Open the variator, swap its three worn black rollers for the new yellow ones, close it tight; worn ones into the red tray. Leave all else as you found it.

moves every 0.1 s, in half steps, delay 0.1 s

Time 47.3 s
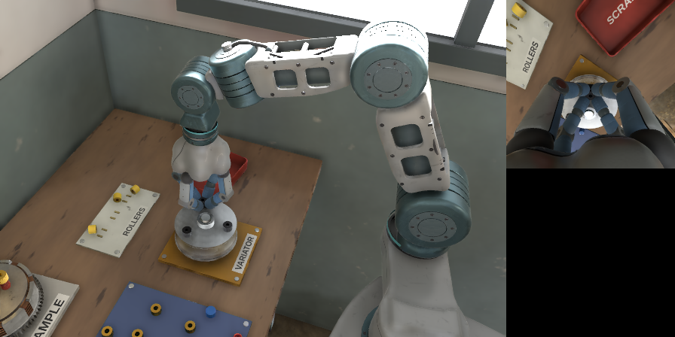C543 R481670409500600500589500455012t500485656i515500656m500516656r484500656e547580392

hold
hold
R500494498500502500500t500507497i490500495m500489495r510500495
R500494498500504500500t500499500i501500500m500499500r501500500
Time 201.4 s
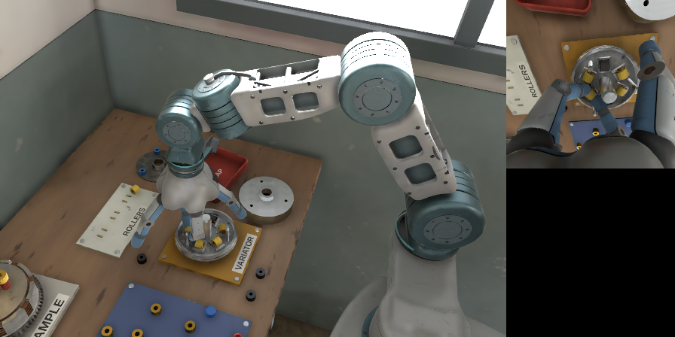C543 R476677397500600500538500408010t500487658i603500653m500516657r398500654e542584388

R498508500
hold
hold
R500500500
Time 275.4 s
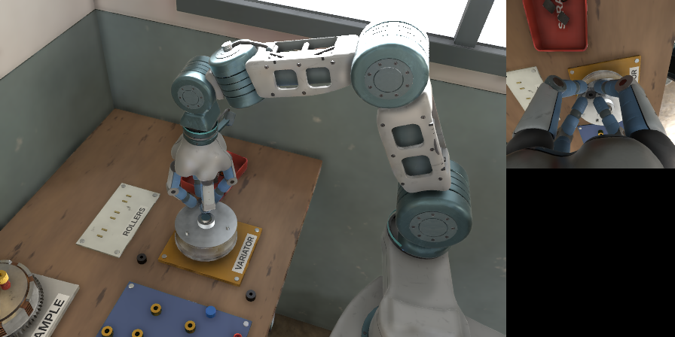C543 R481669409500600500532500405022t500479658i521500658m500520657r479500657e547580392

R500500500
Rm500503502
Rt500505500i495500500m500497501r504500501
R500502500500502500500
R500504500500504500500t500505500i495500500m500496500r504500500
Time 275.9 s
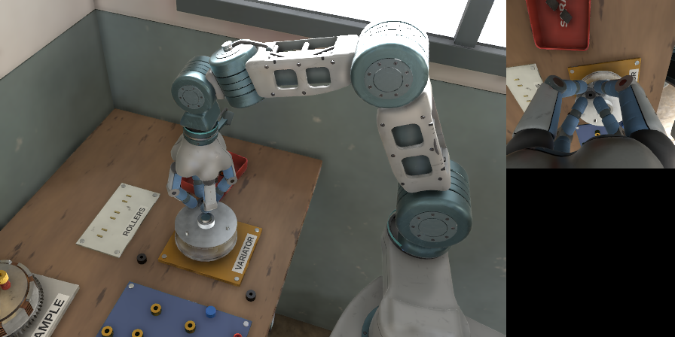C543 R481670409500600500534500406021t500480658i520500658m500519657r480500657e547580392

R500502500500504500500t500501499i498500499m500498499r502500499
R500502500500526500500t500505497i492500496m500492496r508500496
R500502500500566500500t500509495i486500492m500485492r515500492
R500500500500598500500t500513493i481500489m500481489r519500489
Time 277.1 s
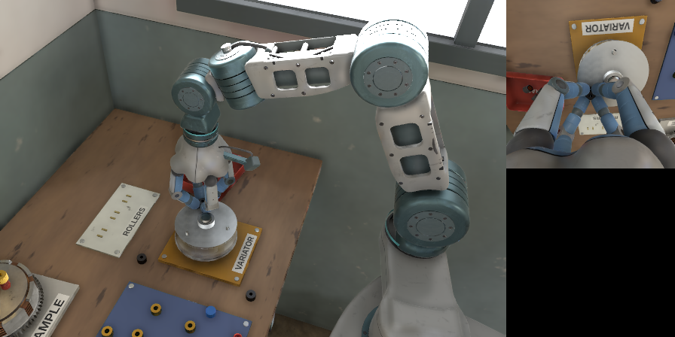C543 R481670409500600500405500468012t500485656i515500656m500516657r484500656e547579392

R500498502500610500500
R500498502500608500500
R500498500500608500500e504504500
R500498500500608500500
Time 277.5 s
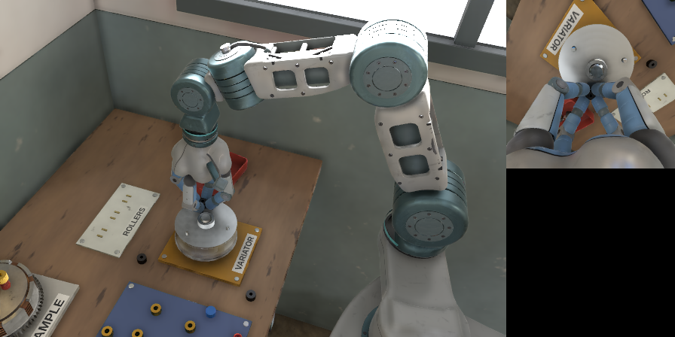C543 R481670409500600500410500544012t500485656i515500656m500516657r484500656e546579392

R500498500500608502500
R500498502500610500500
R502498500500610500500
R502498500500608500500
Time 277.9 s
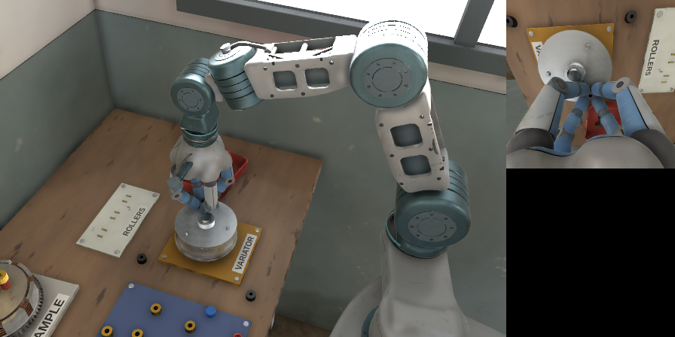C543 R481670409500600500467500595012t500484656i515500656m500516657r484500656e546579392

R502498500500608502500
R500498500500608500500
R500498500500610500500e502504500
R502498500500610500500
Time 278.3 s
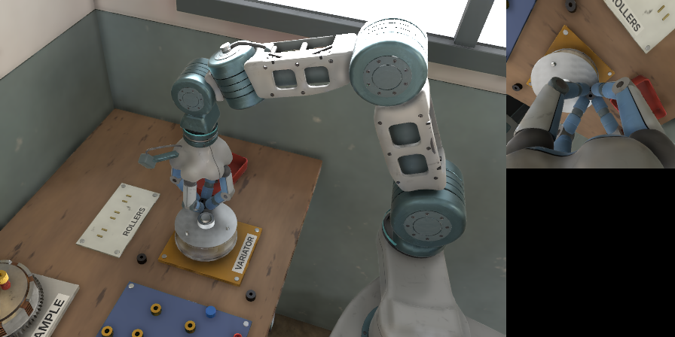C543 R481670409500600500543500590012t500485656i515500656m500516657r484500656e546579392

R502498500500608502500
R500498500500608500500
R500498500500608500500
R500498500500586500500
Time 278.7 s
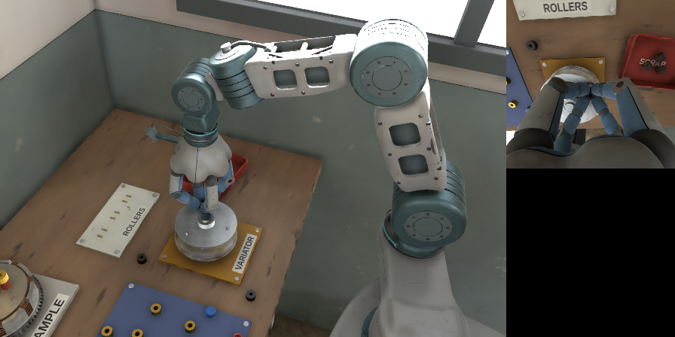C543 R481670409500600500597500524012t500485656i515500656m500516657r484500656e546579392

R500498500500544500500
hold
hold
Rt500508496i487500493m500486493r514500493
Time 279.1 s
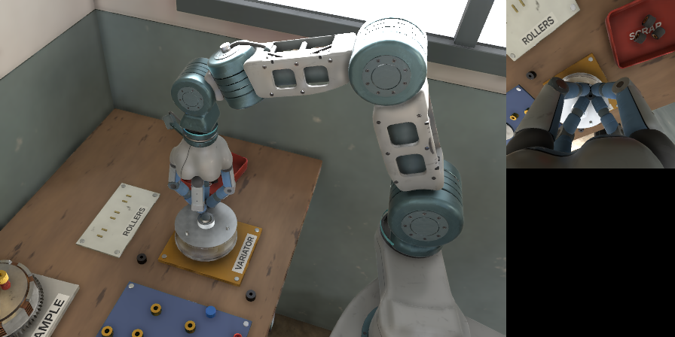C543 R481670409500600500600500495012t500484656i515500656m500516657r484500657e546579392

R500496500500498500500t500503499i495500498m500495498r505500498
R500494500500496500500t500499500i501500500m500501500r499500500
R500494500500488500500t500497500i503500500m500503500r497500500
R500494500500452500500
R502494500500412500500
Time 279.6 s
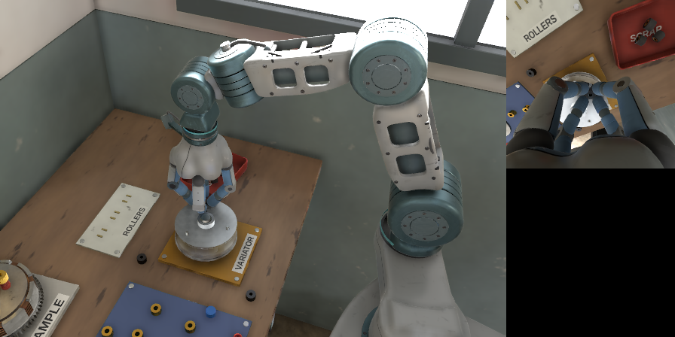C543 R481670409500600500600500503017t500482657i518500657m500518657r481500657e546579392

R500496500500390500500t500499500i502500500m500501500e506506500
R500496500500384500500t500498500m500502500r499500500
R502496498500384500500t500498501i502500501
R500498498500386500500i502500501r498500501
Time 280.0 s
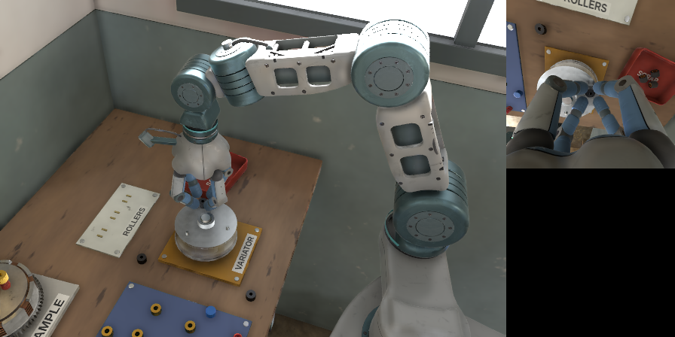C543 R481668409500600500569500572020t500480657i519500657m500520657r480500657e547579392

R500500500500386500500
R500500500500384500500
R500500500500384500500
R500500500500386500500
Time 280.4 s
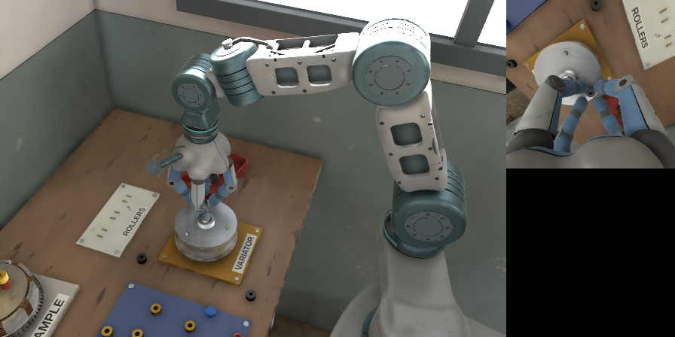C543 R481668409500600500484500599023t500479658i521500658m500521657r479500658e547579392

R500500500500386500500
R500500500500386500500m500501501e500506502
R500500500500384500500
R502500500500384500500
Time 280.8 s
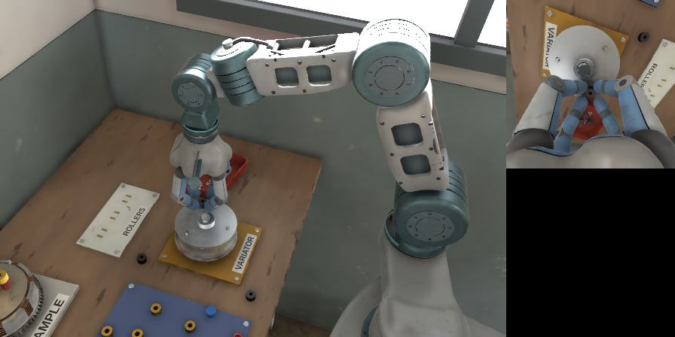C543 R481668409500600500423500564023t500479658i521500658m500521657r479500658e547579392

R498500500500384500500
R498500500502386500500
R500500500502386500500
R500500500500386500500e504504500
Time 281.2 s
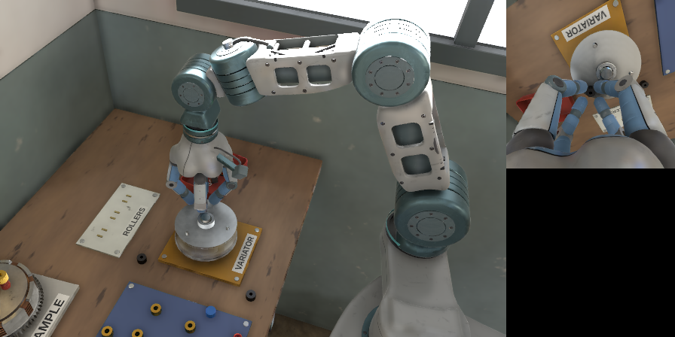C543 R481668409500600500401500486024t500479658i521500658m500522658r479500658e547579392

R500502500500386498500
R502502500500384500500
R500504500500384500500
R500504500500386500500
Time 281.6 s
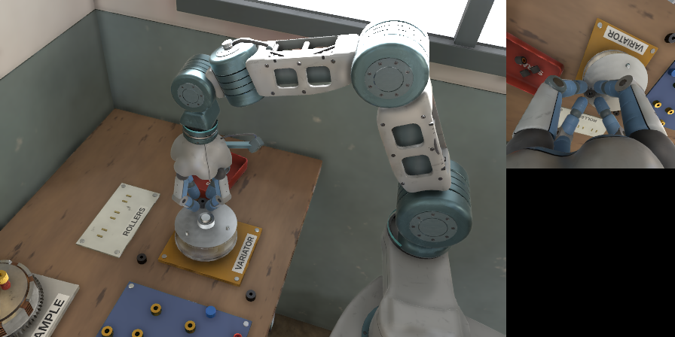C543 R481669409500600500443500418024t500479658i521500658m500522658r479500658e547580392

R500506500502386500500
R500504500502392500500
R500502500500430500500
hold
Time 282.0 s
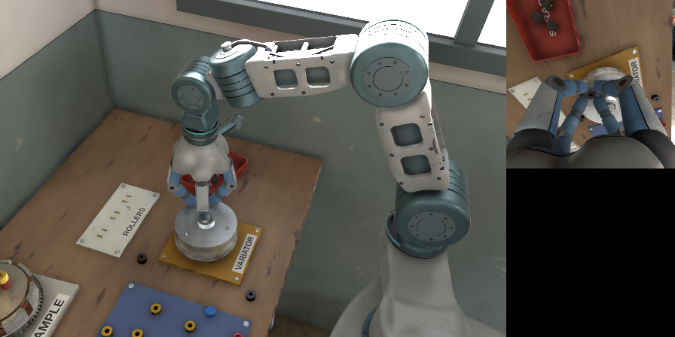C543 R481670409500600500517500401022t500479658i521500658m500520657r479500658e547579392

R500502498500496500500
R502500498
Rm500503501
Rt500505500i495500500m500497501r506500500
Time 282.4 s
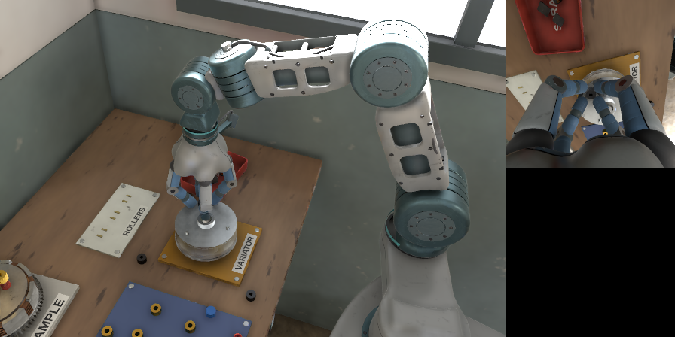C543 R481670409500600500522500402021t500479658i521500658m500519657r479500658e547579392

R500502500500502500500
R500504500500504500500t500505500i495500500m500496501e504506500
R500504500500504500500t500502499i496500498m500496498r504500498
R500502500500526500500t500507495i489500493m500489493r512500493
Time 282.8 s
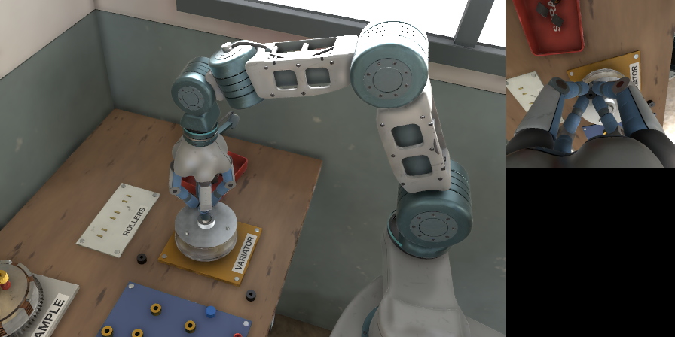C543 R481670409500600500520500402015t500483658i517500658m500517658r483500658e547580392

R500504500500566500500t500512493i482500490m500482489r519500489
R500502500500596500500t500512493i482500490m500481489r519500489
R500500500500606500500i482500490
R500500500500606500500
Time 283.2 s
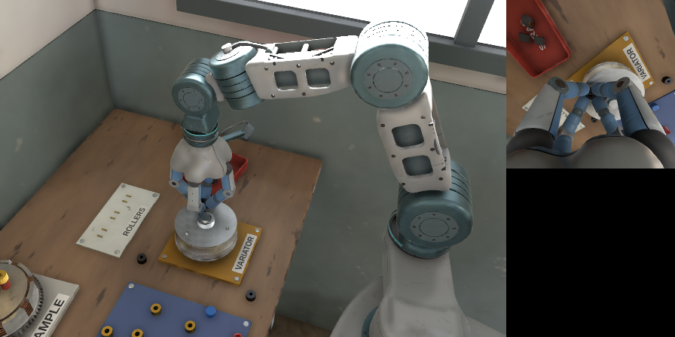C543 R481670409500600500472500404013t500484656i516500656m500516656r484500657e547580392

R500500500500606500500
R500500500500608500500e502506500
R500500500500608500500
R500500500500608500500
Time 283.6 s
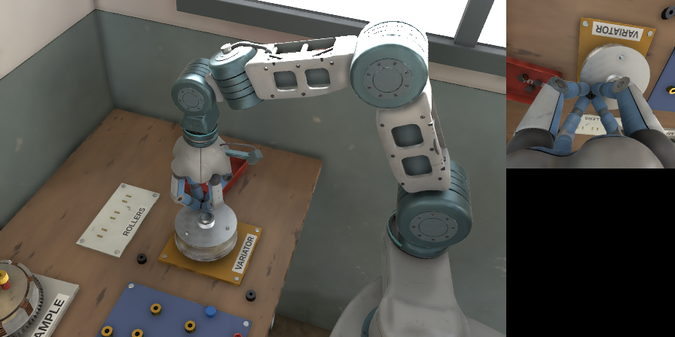C543 R481670409500600501408500460013t500484656i516500656m500516656r484500657e547580392

R500500500498606500500
R500500500498606500500
R500500500500608500500
R500500500500608500500
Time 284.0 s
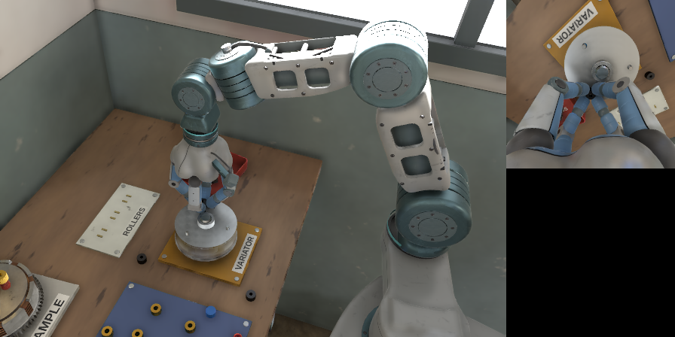C543 R481670409500600500403500525013t500484656i516500656m500516656r484500657e547580392

R500500500500606500500
R500500500500606500500e502504500
R500500500500608500500
R500500500500586502500
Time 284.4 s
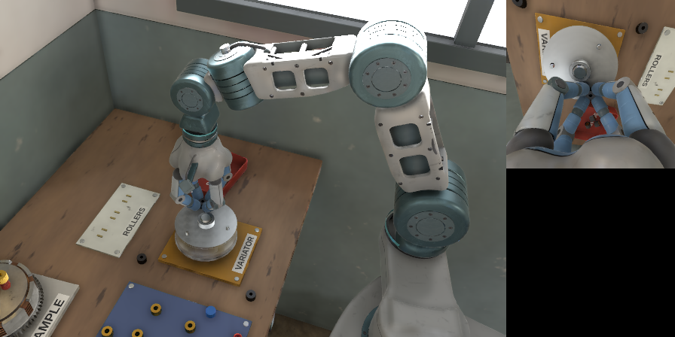C543 R481670409500600500448500585012t500484656i516500656m500516656r484500657e546579392

R500500500500544500500
Rt500509495i484500491m500484491r516500491
Rt500511495i482500490m500482490r518500490
Rm500482489
hold
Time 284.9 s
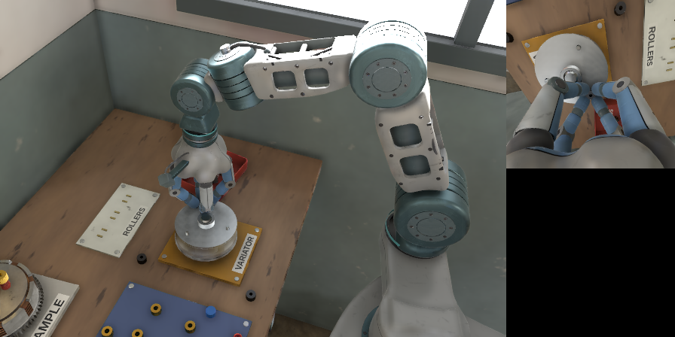C543 R481670409500600500474500597012t500484656i516500656m500515656r484500657e546580392

hold
R500502500
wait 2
R500504500500510500500t500517490i474500483m500473482r526500482
R500504500500524500500t500520488i470500479m500469479r530500479
R500504500500558500500i469500479m500469478r531500479
R500504500500592500500
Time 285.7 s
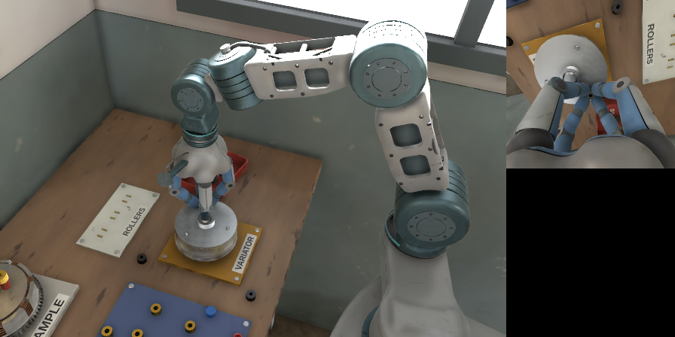C543 R481670409500600500481500598012t500485656i515500656m500515656r485500656e546580392

R500504500500610502500
R500504500500610500500
R500504500500594500500e504506500
R500504500500574500500
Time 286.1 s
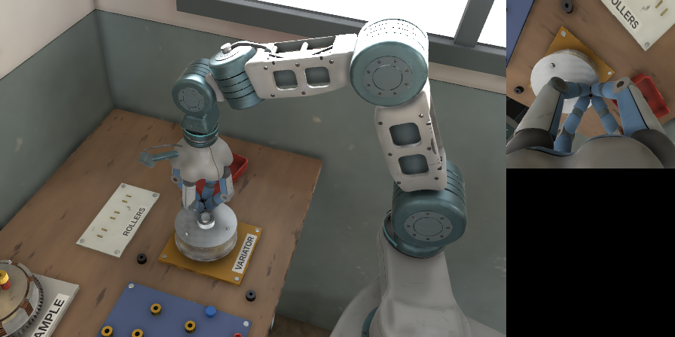C543 R481671409500600500547500588011t500485656i515500656m500515656r485500656e546579392

R500504500500558500500
R498504500500544500500
R500504500500526500500
hold
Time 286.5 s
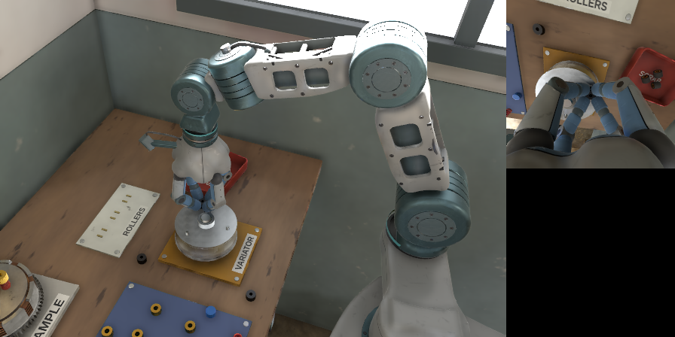C543 R481670409500600500580500559011t500485656i515500656m500515656r485500656e546580392

hold
R500504500500504500500t500515491i476500485m500476484r523500485
Rt500505498i491500496m500491496r508500496
Rt500499500i501500500m500501500r499500500
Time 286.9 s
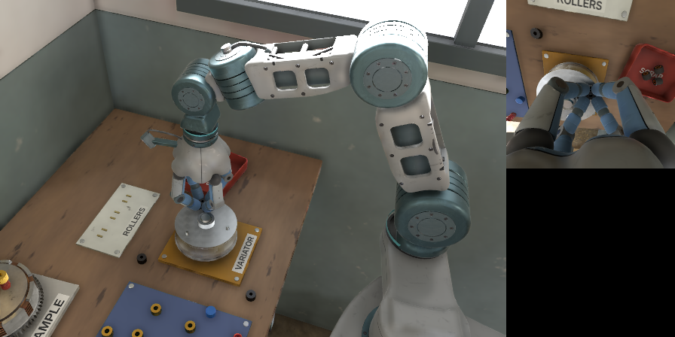C543 R481670409500600500582500558011t500485656i515500656m500515656r485500656e546580392

Rt500497500i503500500m500503500r497500500
Rt500496500i504500500m500504500r496500500
Rr497500500
Rt500498500
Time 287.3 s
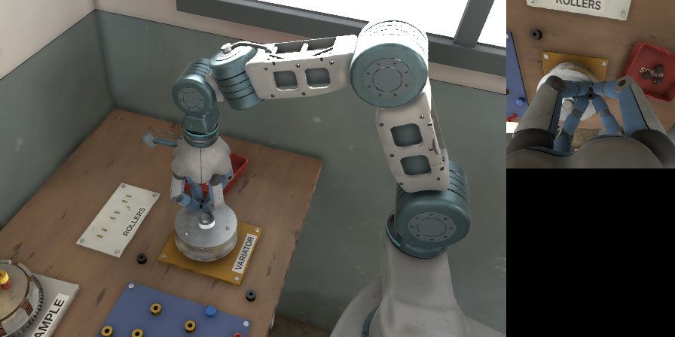C543 R481671409500600500582500557018t500481656i519500657m500518656r482500656e547580392

Rt500498500
R500500500r497500501
R500486500m500503501
R498470500500494500500
R492456494500466500500t500499501i501500500r498500501
R482452487500436500500i502500500
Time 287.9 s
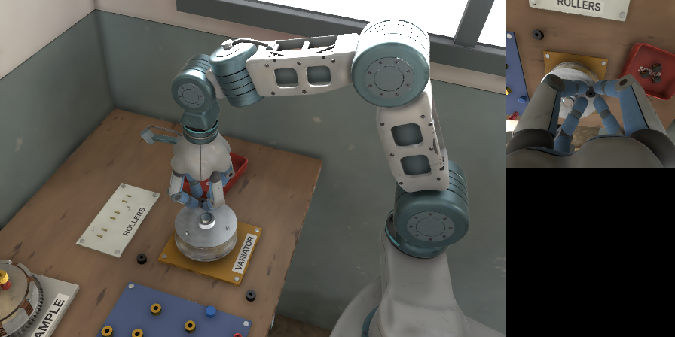C543 R481667409500600500580500560022t500479656i520500657m500521656r480500657e547579391

R469464475500414500500t500498501i502500501m500502501r498500501
R457484467500404500500i502500501
R453502460500400500500
R451512460500400500500
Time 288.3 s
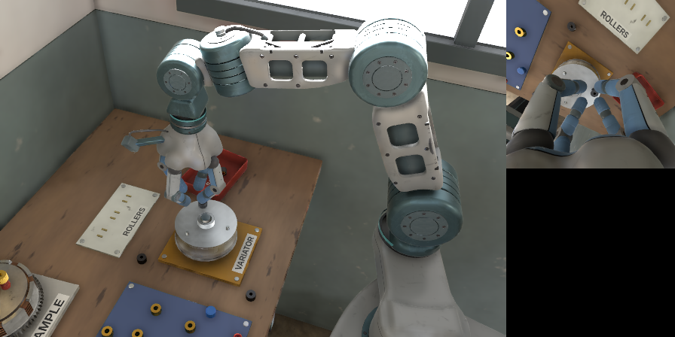C543 R475660405500600500538500592025t500478657i522500657m500522657r478500657e544578390

R453520462500400500500r499500500
R455526464500400500500
R457530467500400500500e462520491
R459534467500400500500e460526491
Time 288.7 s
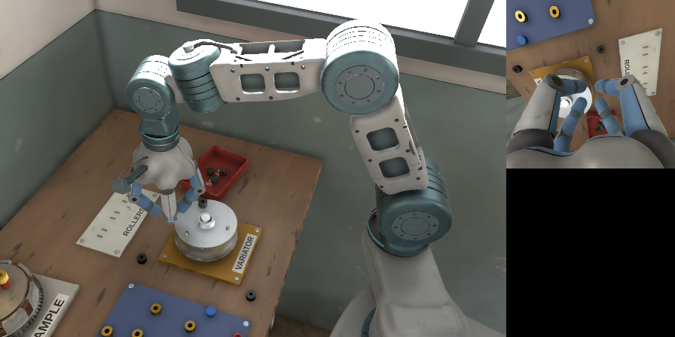C543 R466664397500600500468500595026t500477657i523500657m500522657r477500658e535581388

R461538469500400500500
R463542471500400502500
R467546475500400502500
R475550479500404502500
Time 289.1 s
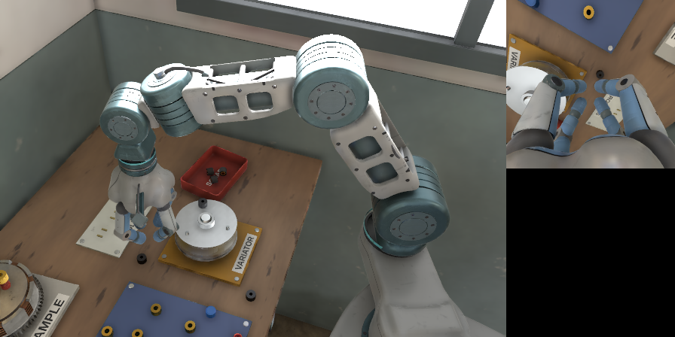C543 R457673389500600500409500542026t500477657i523500657m500522657r477500657e524587386

R484544485500420500500
R492534492500442500500
R498518498500468500500
R500506500
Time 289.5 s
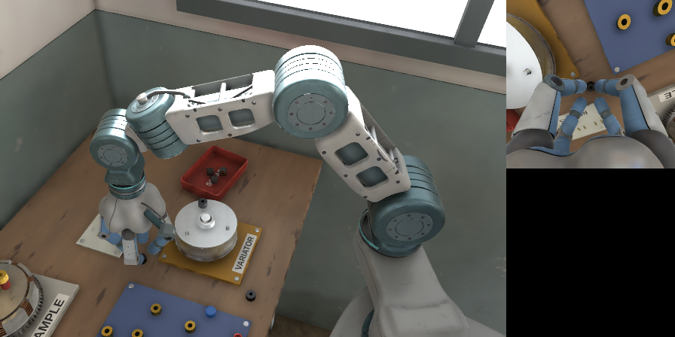C543 R453682387500600500400500491026t500477657i523500657m500522657r477500657e520589385

hold
hold
R500514500
R500528502
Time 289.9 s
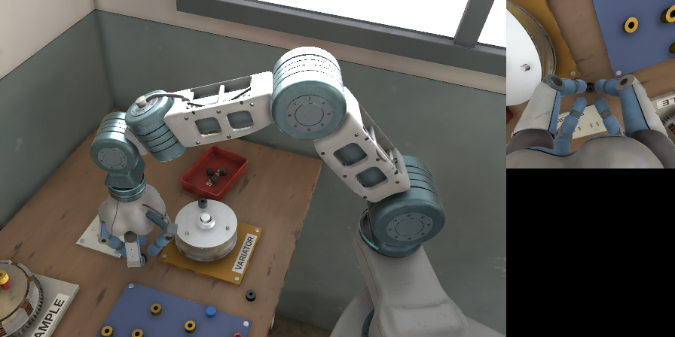C543 R454682387500600500401500489026t500477657i523500657m500522657r477500657e520589385

R500530502
R500522500e498516502
R500512500e502508500
R500504500500500502500e502500500
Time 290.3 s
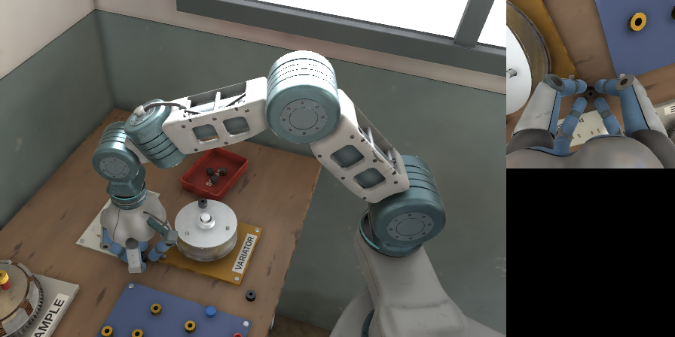C543 R453687387501600500401501489026t500478657i523500657m500522657r477500657e519592385

Rt500499501e504500500
Rm500501500
Rt500499501i501500500
Rt500504500i495500500m500495500r505500500
